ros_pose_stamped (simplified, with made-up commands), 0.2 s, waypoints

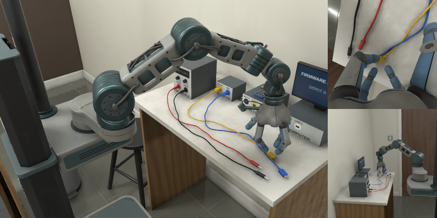R 507 -406 43, -3 -13 -99, 98 -21 0, 25, tips 0 -22 158, 123 0 138, 0 22 158, -33 0 157. Base. Camera -217 -859 701, 47 71 -53, 81 -58 -5
pose: {position: {x: 0.5067, y: -0.4057, z: 0.0430}, orientation: {x: 0.776, y: 0.627, z: -0.055, w: 0.042}}
gripper: {position: 0.0254}
thumb: {thumb_x: 0.0000, thumb_y: -0.0222, thumb_z: 0.1575}
index: {index_x: 0.1228, index_y: 0.0000, index_z: 0.1383}
middle: {middle_x: 0.0000, middle_y: 0.0222, middle_z: 0.1576}
ring: {ring_x: -0.0329, ring_y: 0.0000, ring_z: 0.1571}
base: {forward: 0.0000, left: 0.0000, turn_left: 0.000}

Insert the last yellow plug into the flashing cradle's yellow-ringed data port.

pose: {position: {x: 0.5067, y: -0.4057, z: 0.0228}, orientation: {x: 0.772, y: 0.632, z: -0.055, w: 0.045}}
gripper: {position: 0.0249}
index: {index_x: 0.1259, index_y: 0.0000, index_z: 0.1353}
middle: {middle_x: 0.0000, middle_y: 0.0216, middle_z: 0.1576}
ring: {ring_x: -0.0329, ring_y: 0.0000, ring_z: 0.1570}
